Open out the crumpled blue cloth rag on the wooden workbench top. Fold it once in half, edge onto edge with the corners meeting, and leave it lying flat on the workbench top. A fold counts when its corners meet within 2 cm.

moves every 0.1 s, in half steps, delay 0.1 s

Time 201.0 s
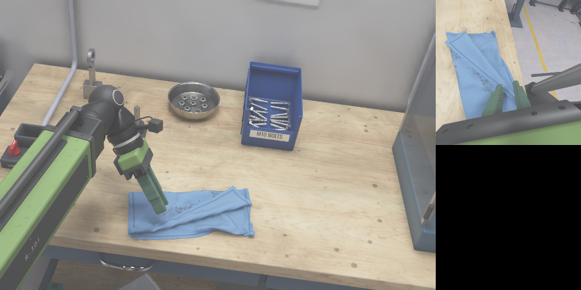C540 R496732463551578464493462408024e455679463

R606492581501508492500
R604504583508506497503
R605512580511506502500
R602522579515506507500
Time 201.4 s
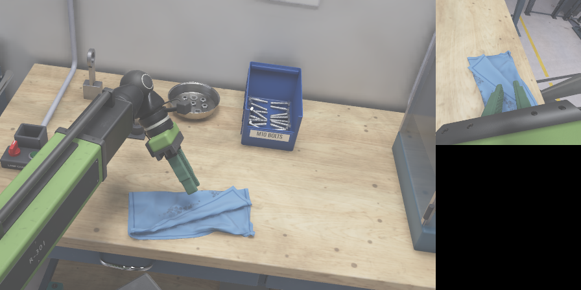C540 R513729476554575461486462409027e469679479

R599532576519506513500
R587536566519506516500
R564532548517504517500
R538524529514502512500
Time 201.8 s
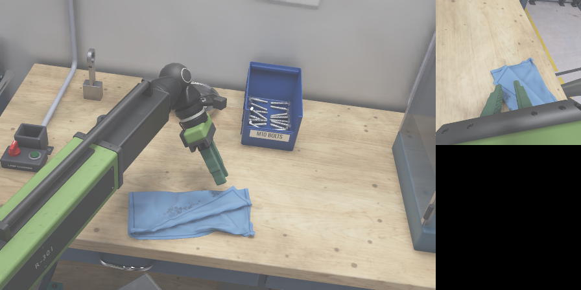C540 R530734489547581466484470406027e488679490

R518512514
hold
hold
hold
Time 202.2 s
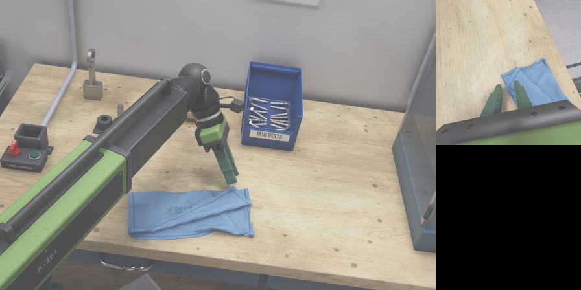C540 R535737493542585470485474405027e495679491

hold
hold
R500514500504496512500
R502528499509492523500
R503538498516488533500
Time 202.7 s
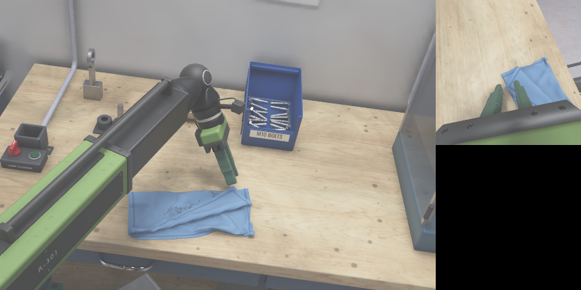C540 R535738493540587472486475404027e496679490

R503538498522488534500
R502532499527490530500
R502524499532492524500
R500514500531494515500
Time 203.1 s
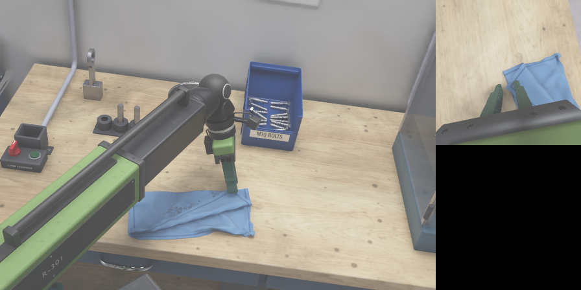C540 R535744493525596485497485401027e505680483

R500508500527496510491
hold
R500502500508498501491
R500500500503498500500
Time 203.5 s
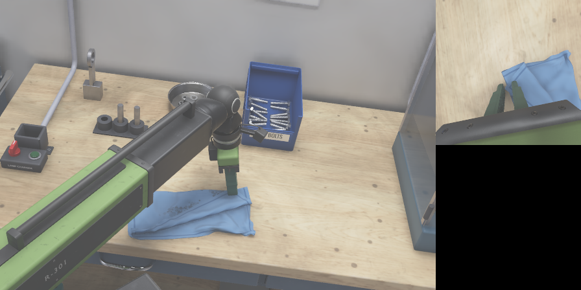C540 R535745493519598499499499400011e508679473

R500500500500498500495
R500500500500498500495
R500500500500498500500
hold
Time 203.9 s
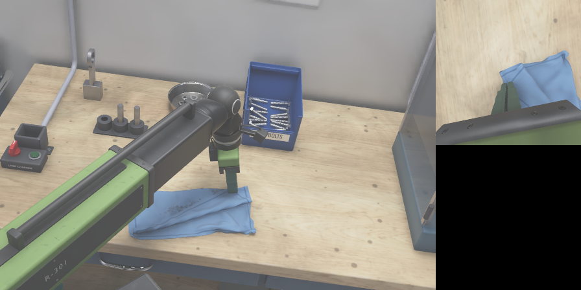C540 R535745493519598500501500400002e509679472

hold
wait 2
R499498498493496493500
R499492496486492488500
R499486491481486477500
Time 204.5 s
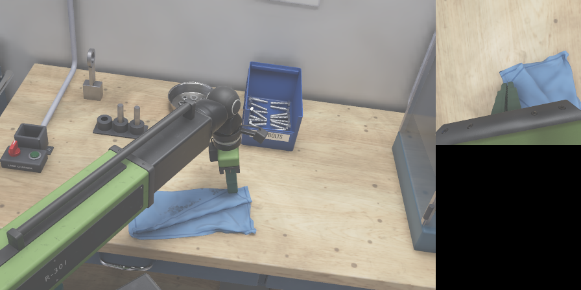C540 R535745492520598499501499400002e508679472

R498478487479480471500
R498472484477476468500
R497466482477474468500
R498460480477474468500
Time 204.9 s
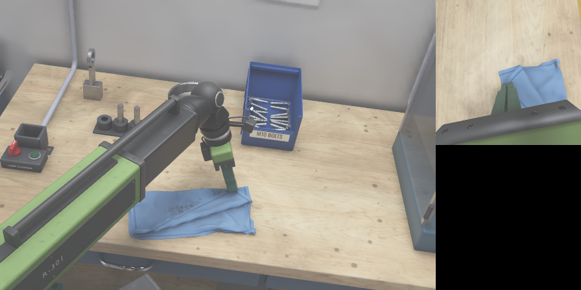C540 R535742491534593491511487401002e499680475

R498458477477474468500
R499456471473474470500
R501458464471472474500
R502462454472470481500
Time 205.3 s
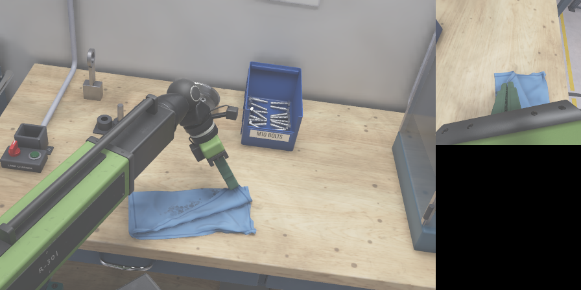C540 R535736487553584486521471407002e488679474

R505470445470468489500
R508484440470466497500
R513498439472464506500
R515514439475466516500
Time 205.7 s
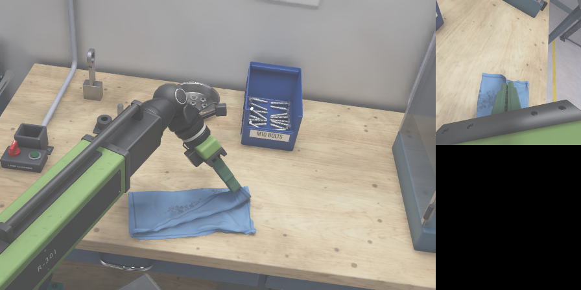C540 R535731480562577483533455417002e483679467

R518524440479468525500
R524536441487474534500
R526542444497480537500
R524540455502488533500
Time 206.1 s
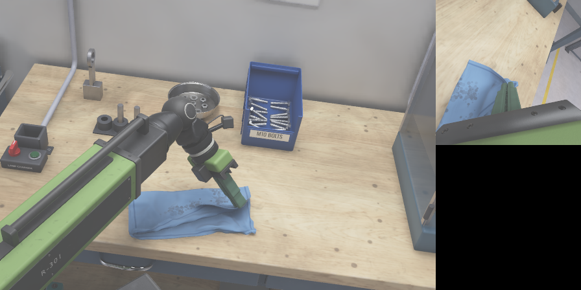C540 R538734468556581484555449433002e488679457

R518530467503492525500
R510518483503496515500
R504508492
hold
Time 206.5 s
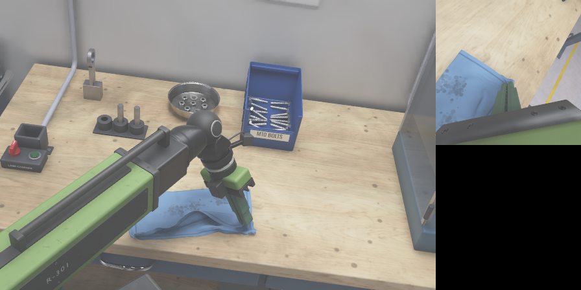C540 R542739462543589488566460437002e498679449

hold
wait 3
R505506494500500507500
R510512490502500513500
R512518486505500521500
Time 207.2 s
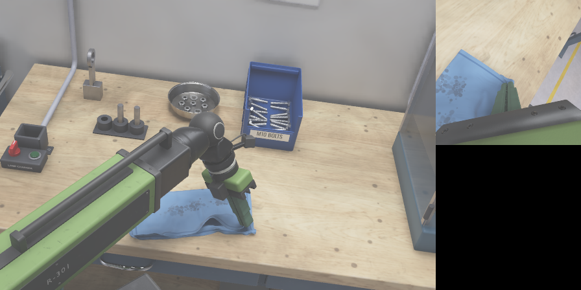C540 R542740461542590489567461437002e499679449

R510522490509500526500
R505518494508500524500
R503514498505500521500
hold
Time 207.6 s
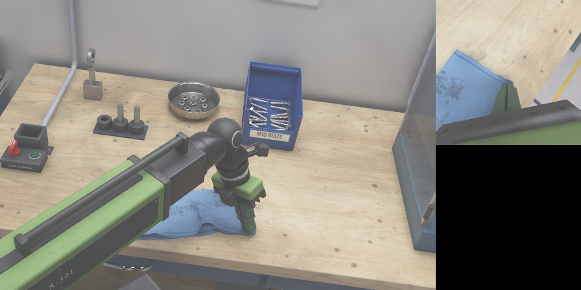C540 R544743459530595492571472435002e508679446

hold
hold
hold
R500500500500500500513
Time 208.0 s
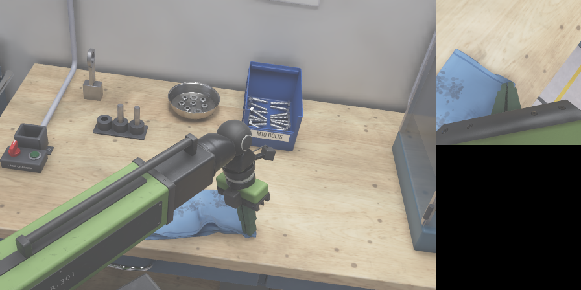C540 R544744459525597493573477435002e511679445

hold
hold
hold
R500496500498502497500
